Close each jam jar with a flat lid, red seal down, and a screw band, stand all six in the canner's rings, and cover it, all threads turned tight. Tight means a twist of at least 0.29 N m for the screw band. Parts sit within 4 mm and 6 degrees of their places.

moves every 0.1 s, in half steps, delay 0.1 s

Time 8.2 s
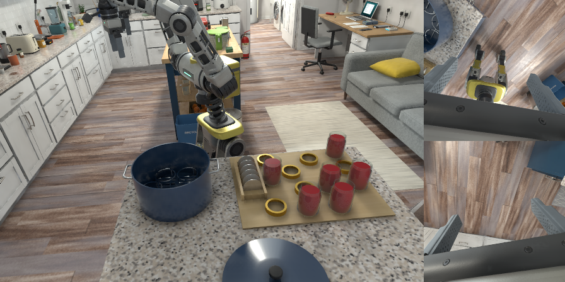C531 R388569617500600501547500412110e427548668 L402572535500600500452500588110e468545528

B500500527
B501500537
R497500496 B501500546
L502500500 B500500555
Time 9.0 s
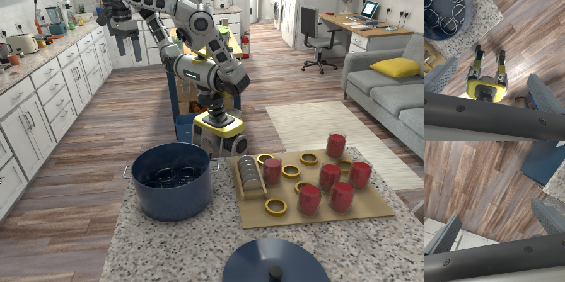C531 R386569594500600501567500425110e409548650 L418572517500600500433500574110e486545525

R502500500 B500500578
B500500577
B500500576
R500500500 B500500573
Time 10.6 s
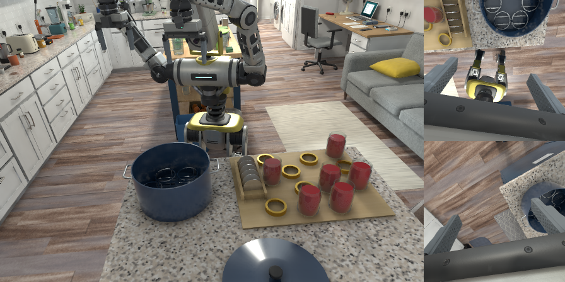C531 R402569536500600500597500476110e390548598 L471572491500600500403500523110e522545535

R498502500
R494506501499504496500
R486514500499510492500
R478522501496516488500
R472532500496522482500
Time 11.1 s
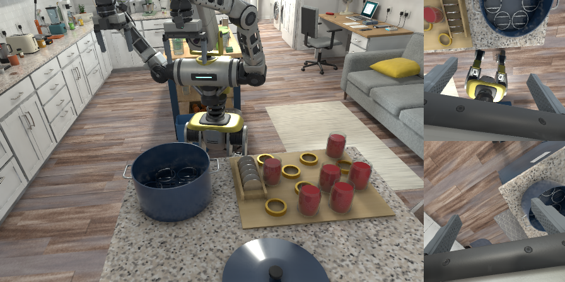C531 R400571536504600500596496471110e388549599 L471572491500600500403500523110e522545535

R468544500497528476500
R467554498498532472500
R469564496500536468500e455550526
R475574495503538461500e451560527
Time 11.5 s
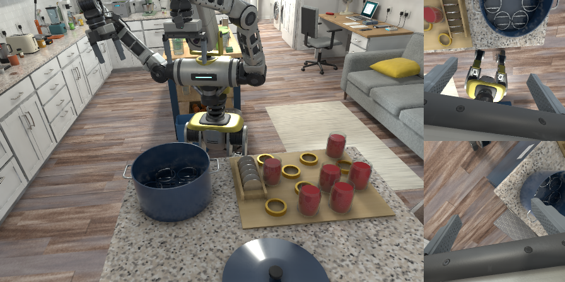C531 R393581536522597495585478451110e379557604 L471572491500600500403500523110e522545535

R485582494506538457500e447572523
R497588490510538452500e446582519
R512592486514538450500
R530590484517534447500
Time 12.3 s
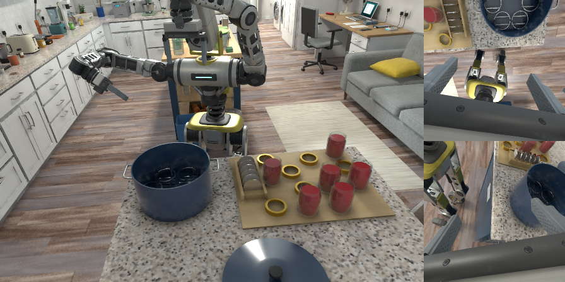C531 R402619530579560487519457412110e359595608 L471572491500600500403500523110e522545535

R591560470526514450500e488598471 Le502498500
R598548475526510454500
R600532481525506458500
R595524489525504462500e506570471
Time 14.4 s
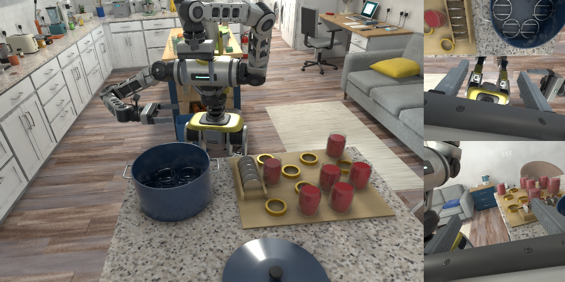C531 R450633524600500494494500400110e360638591 L480587484500600500402500519077e536547527

L559594456500488500500e569544455
L559596456500488500500e561546460
L560598454500490500500e558552462
L560596454500490500500e554556465
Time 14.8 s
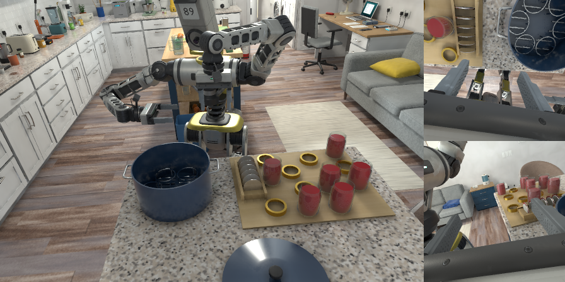C531 R450634524600501494494500400110e360638591 L493608475500600500401500510077e552557516

L558596454500490500500e550560467
L558596454500490500500e547562472
L559596456500490500500e543564474
L559594456498490500500
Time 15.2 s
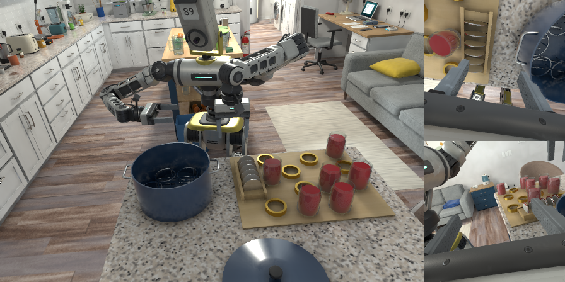C531 R450634524600501494494500400110e360638591 L508633463500600501400500502077e563570509

L557592456498490500500e532560482
L551582461500490500500e524558485
L540562468
L526540480500496498500
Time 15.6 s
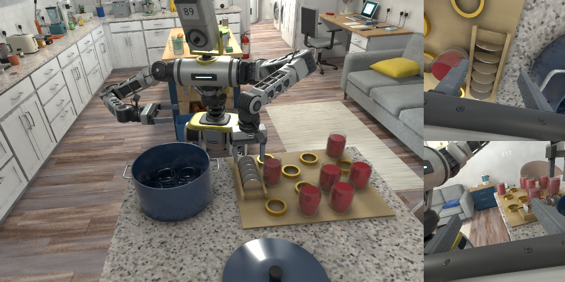C531 R450634524600501494494500400110e360638591 L519650455499600500400499495077e570584505

L511518492
hold
L500500500
hold
L500506500
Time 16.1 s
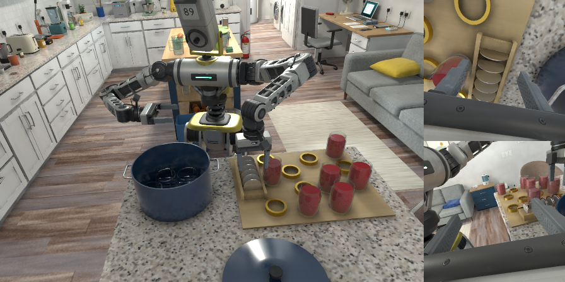C531 R450634524600501494494500400110e360638591 L522655453500600500400500493077e571586504

L498524500
L498548502
L500570502e505538489
L500576500e505544489
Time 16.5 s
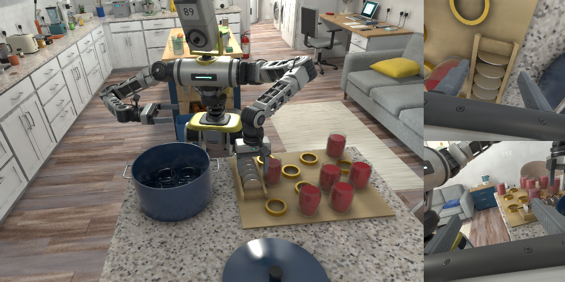C531 R450634524600501494494500400110e360638591 L522663453500600500400500493077e571589503

L500562500
L500544498
L500532500
L500524500
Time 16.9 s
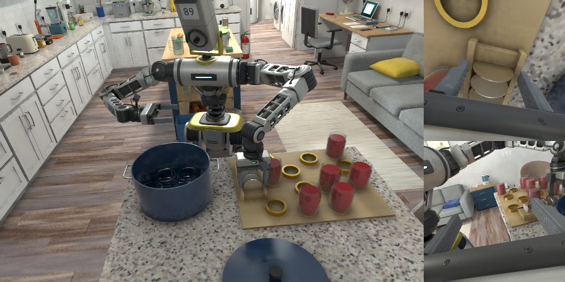C531 R450634524600501494494500400110e360638591 L522675453500600500400500493077e571596501

L500514500
hold
hold
L500500500498500500486
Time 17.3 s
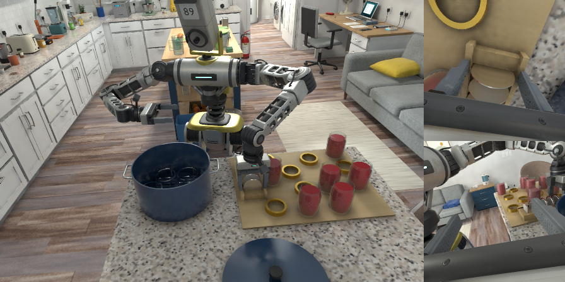C531 R450634524600501494494500400110e360638591 L522678453500600500400500493077e570598500

hold
hold
hold
L500494500
L500478500500500500496
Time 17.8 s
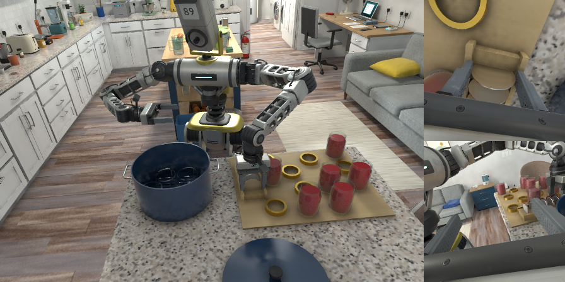C531 R450634524600500494494500400110e360638591 L522678453500600499400500493066e571598500

L500466500
L500470500
L500480498
L499494492
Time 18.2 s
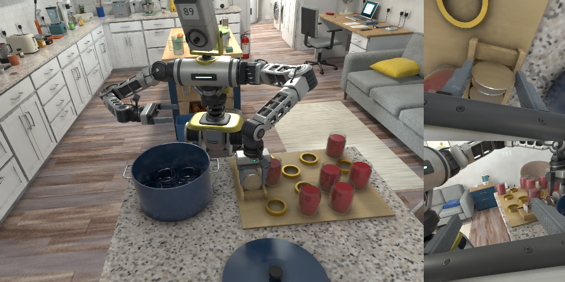C531 R450634524600500494494500400110e360638591 L522672453500600499400500493066e571596501

L500504488
L501512492
L501514496
hold
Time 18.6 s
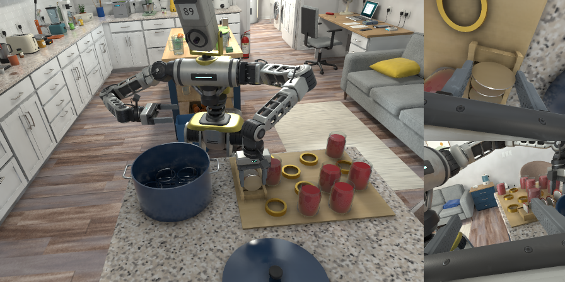C531 R450634524600500494494500400110e360638591 L522672451500600500400500493066e570596500

L500508500
hold
hold
L500484500
L500458500
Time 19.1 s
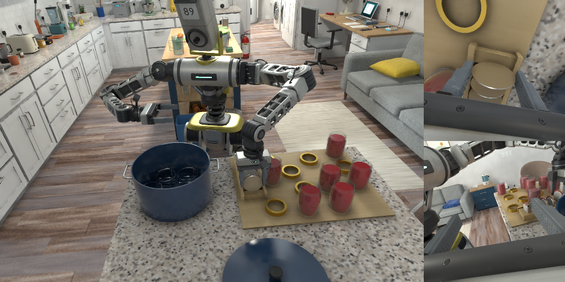C531 R450634524600501494494500400110e360638591 L522673451500600499400500493066e570596500

L500438500
L500438502502498500500e501470510
L500452502502480500500
L502466502500456500500
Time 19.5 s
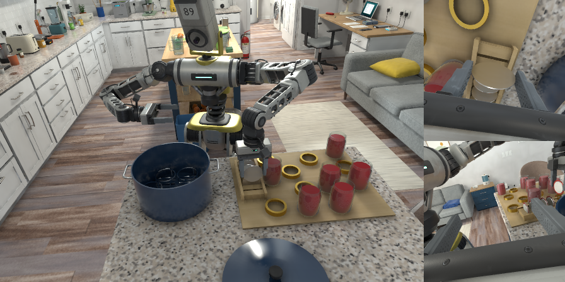C531 R450634524600500494494500400110e360638591 L522661451500600500400500493066e571592502

L505468505500432500500
L508468511500412500500
L515472520500402500500e516476518
L520482530500400500500e531490522
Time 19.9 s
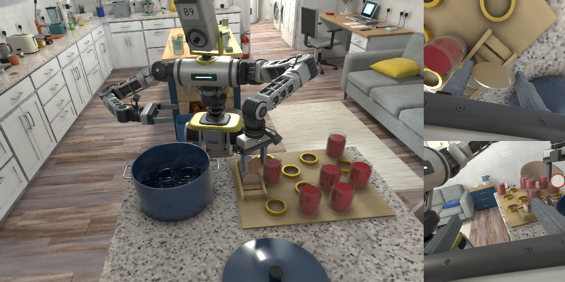C531 R450634524600500494494500400110e360638591 L524653453500600500421500439066e572587504

L525490535500398500500
L529498539500398500500
L528498541500398502500e544512528
L528498541500396500500
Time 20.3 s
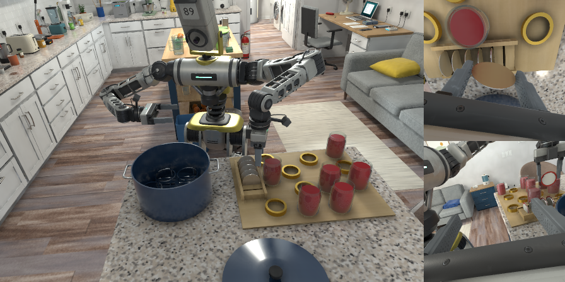C531 R450634524600500494494500400110e360638591 L529651461500600500486500401066e580586509

L530498540502396500500
L528498541500398500500e538512531
L530496542500398500500e541520533
L530496544502398500500e537516533
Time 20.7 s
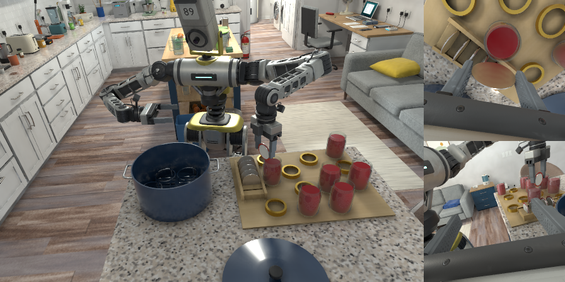C531 R450634524600500494494500400110e360638591 L535651470500600500560500420066e589589516

L530496542502402500500e535514536
L525498539500410500500e530520532
L520498532500432500500e525526525
L515498522502454500500e516518516
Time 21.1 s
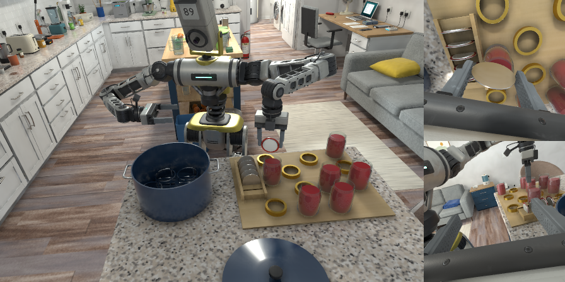C531 R450634524600500494494500400110e360638591 L541650478500600500596500471066e597593524

L510498511502476500500
hold
hold
hold
L501518504500500500500
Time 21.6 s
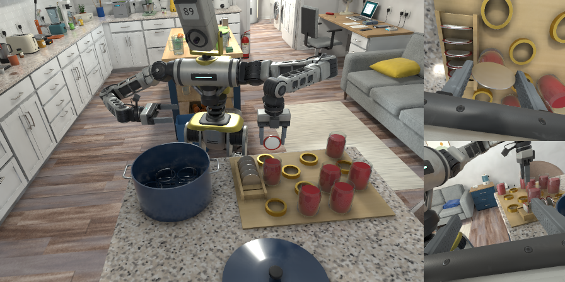C531 R450634524600501494494500400110e360638591 L543649481500600500600500493066e599595526

L501532508
L503530504
L501522496
L498514486
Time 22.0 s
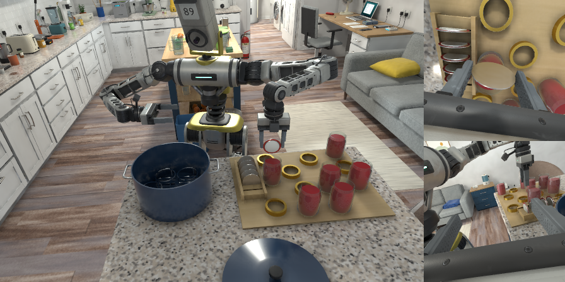C531 R450634524600501494494500400110e360638591 L543654482500600500600500493066e600597527

L497508478
L499508474
L499510474
L499512476
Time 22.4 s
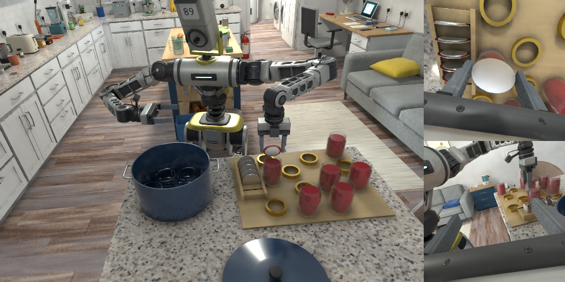C531 R450634524600501494494500400110e360638591 L543657478500600501600500493066e598597524

L499514476
L497514476
L497512480
L498506488
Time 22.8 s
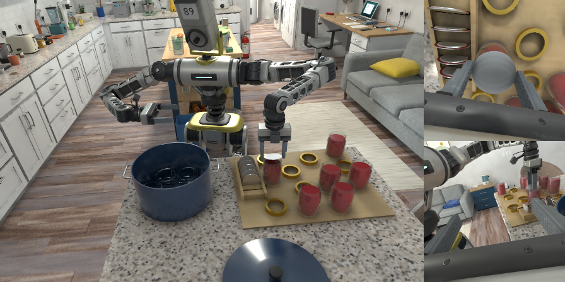C531 R450634524600501494494500400110e360638591 L543660473500600500600500493066e595596521

L499502496498498500500
hold
L500500502500500500500
hold
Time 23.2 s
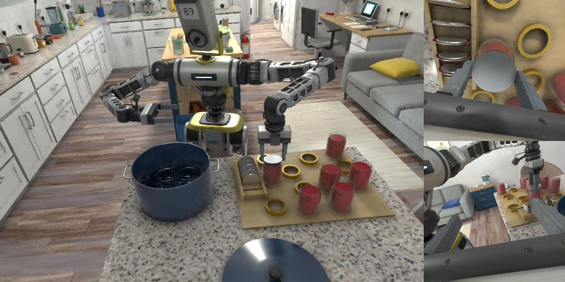C531 R450634524600501494494500400110e360638591 L542661471500600500600500493066e595596520

L502500502
L503500504
hold
L500500500500500500522
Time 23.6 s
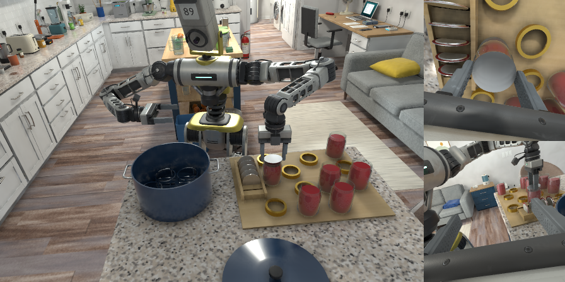C531 R450634524600501494494500400110e360638591 L543661472500600500600500493066e595597520

hold
hold
hold
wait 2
L499490504500494500500
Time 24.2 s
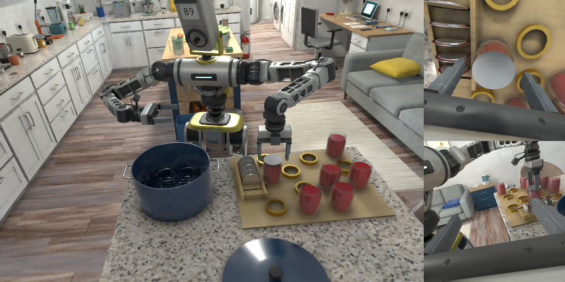C531 R450634524600500494494500400110e360638591 L543661472500600500600500493088e595597520

L499482508500486500503
L500484514500478500500e503490508
L499490520500468500500
L498494534500450500500
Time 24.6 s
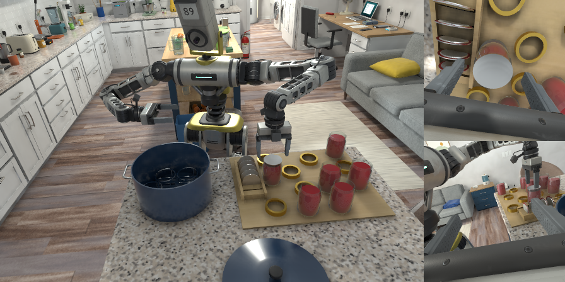C531 R450634524600501494494500400110e360638591 L543658473500600500600500503091e596595522

L499498553500432500500
L497498567500414500500
L496498577502404500500
L496498577502406500500
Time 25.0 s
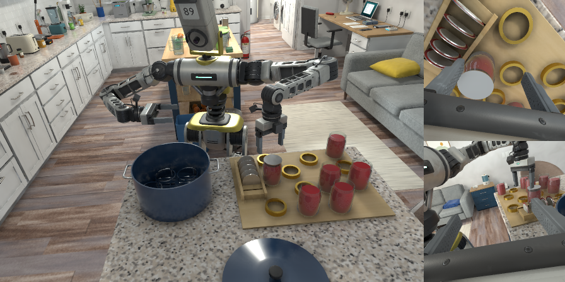C531 R450634524600501494494500400110e360638591 L542657486500600500581500558091e600598527

L495498571500414500500
L497498555500436500500
L499498536502458500500
L498500518502478500500
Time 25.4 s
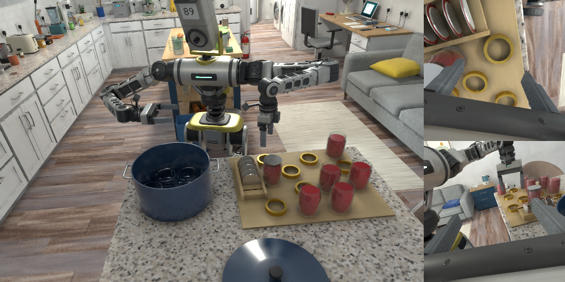C531 R450634524600500494494500400110e360638591 L541657500500600499538500593091e605602534

hold
hold
L500500500
L500504500
L500524502
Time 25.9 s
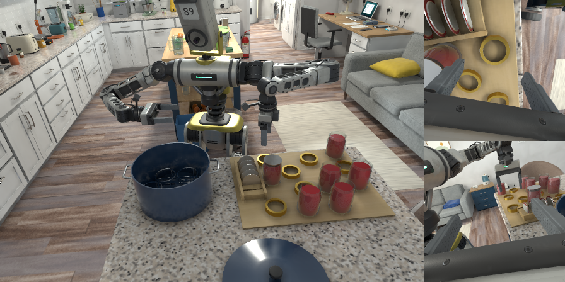C531 R450634524600500494494500400110e360638591 L541657502500600500532500595091e605603535

L500548502
L500574502
L500590500
L500586500e498524488
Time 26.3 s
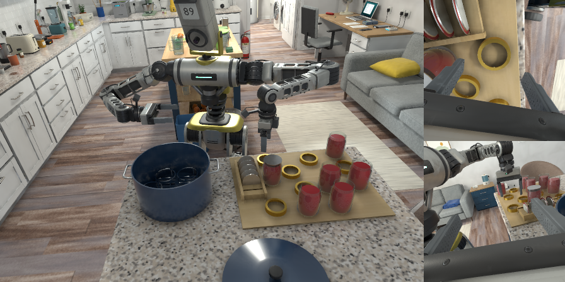C531 R450634524600501494494500400110e360638591 L541664502500600500532500595091e605605534

L500570500
L500550500
L500532500
L500518500
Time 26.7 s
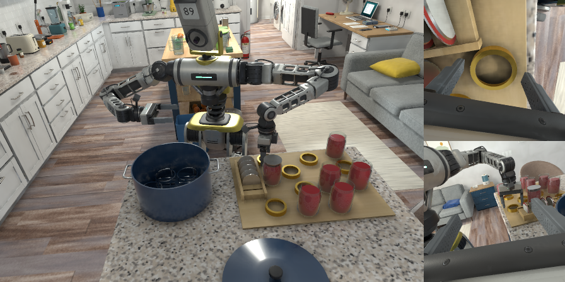C531 R450634524600501494494500400110e360638591 L541683502500600500532500595091e604608531

hold
hold
L500498500500500502460
L500500500500500502460
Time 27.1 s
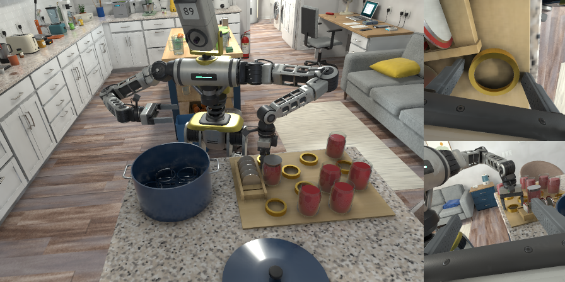C531 R450634524600501494494500400110e360638591 L541685502500600500532500595091e603609531

L500500500500500500460
L500500500500500498490
L500500500500500500490
L500500500500500500490
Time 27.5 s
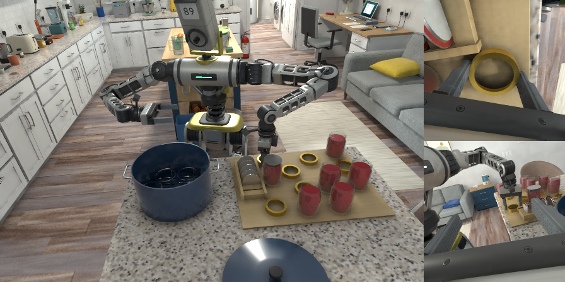C531 R450634524600501494494500400110e360638591 L541685502500600500532500595071e604609531

hold
hold
hold
hold
L500476500
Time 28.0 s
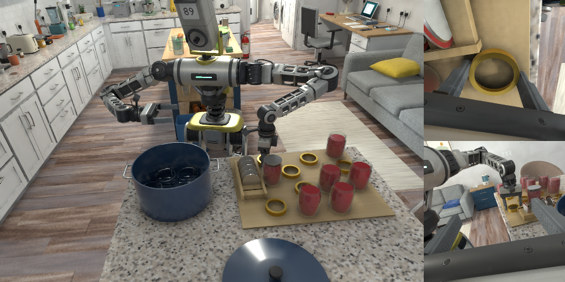C531 R450634524600500494494500400110e360638591 L541685502500600500532500595071e604609531

L500448500
L500434500500496500500
L499428496500490500500
L501422478500478500500
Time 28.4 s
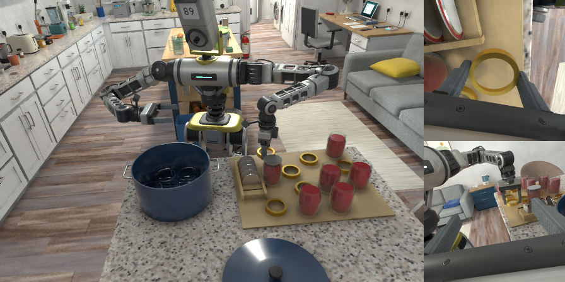C531 R450634524600500494494500400110e360638591 L541674502500600500530500595071e605608533

L503420459502466500500
L502424437502458500500
L504434421500454500500e475462465
L504450411500456500500
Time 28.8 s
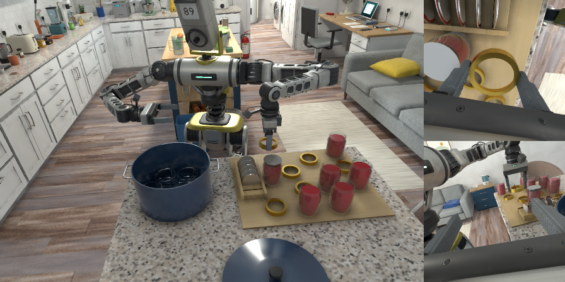C531 R450634524600500494494500400110e360638591 L541658493500600500508500600071e603604531

L504466411498464500500
L504484427498474500500
L503494447498482500500
L502498471
